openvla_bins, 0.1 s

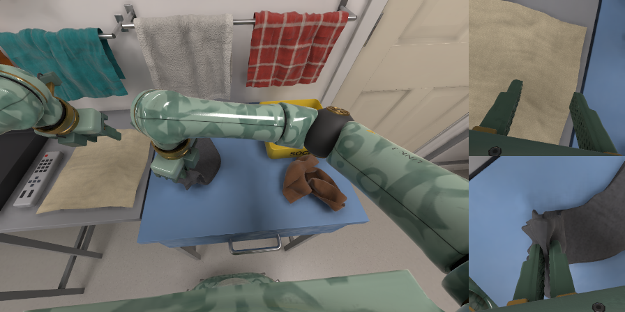R -131 40 458, -10 49 87, 29 -82 49, 7. L -342 -51 471, -4 17 99, 100 -8 5, 52. Base. Head -5 55. Camera 1283, 0 -57 -82

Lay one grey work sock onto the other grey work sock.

131 119 127 131 125 124 19 128 128 128 128 128 128 121 128 128 128 128 128
